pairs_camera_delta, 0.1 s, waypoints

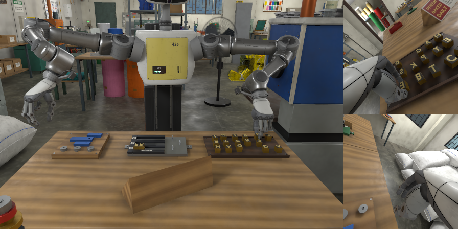R -476 20 955, 0 94 34, -69 25 -68, 29, tips 15 28 134, 25 73 135, 7 73 135, -11 44 72. L 359 82 1075, 0 95 33, -8 -32 94, 9, tips 16 -32 134, 17 -67 135, 7 -47 77, -11 -43 68. Base. Camera 478, 0 -94 -34

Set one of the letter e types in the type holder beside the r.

R: position x=+0 y=+1 z=+0 rotation rx=+0.2 ry=-0.3 rz=+0.2 grip=+1 thumb thumb_x=-1 thumb_y=+0 thumb_z=+0 index index_x=+0 index_y=+0 index_z=+0 middle middle_x=+0 middle_y=+0 middle_z=+0 ring ring_x=+0 ring_y=+0 ring_z=+0 | L: position x=-3 y=-21 z=-9 rotation rx=-0.6 ry=+0.3 rz=+0.6 grip=-9 thumb thumb_x=+1 thumb_y=-16 thumb_z=-4 index index_x=+2 index_y=+14 index_z=-4 middle middle_x=+0 middle_y=+0 middle_z=-3 ring ring_x=+0 ring_y=+0 ring_z=-3 | base forward=+0 left=+0 turn_left=+0.0
